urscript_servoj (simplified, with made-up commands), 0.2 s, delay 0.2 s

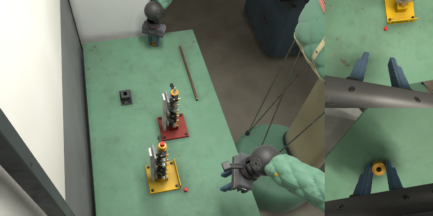R joints 60 69 -95 98 72 -59 -24, 644 -518 774, 0 0 -100, -86 50 0, 27. L joints 100 74 -134 132 43 -46 -123, 564 348 941, 39 -15 -91, -35 -94 0, 40. Torso joints 820. Base. Camera 856 728 1981, -12 -56 -82, -98 20 0
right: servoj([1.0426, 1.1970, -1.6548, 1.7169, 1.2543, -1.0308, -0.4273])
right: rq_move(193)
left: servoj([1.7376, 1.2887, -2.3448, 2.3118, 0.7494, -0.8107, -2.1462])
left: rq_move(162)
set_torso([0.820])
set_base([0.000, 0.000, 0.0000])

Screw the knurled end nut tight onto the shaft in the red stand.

right: servoj([1.0562, 1.2148, -1.6424, 1.7430, 1.2615, -1.0566, -0.4268])
right: rq_move(254)
set_base([0.000, 0.000, -0.0004])
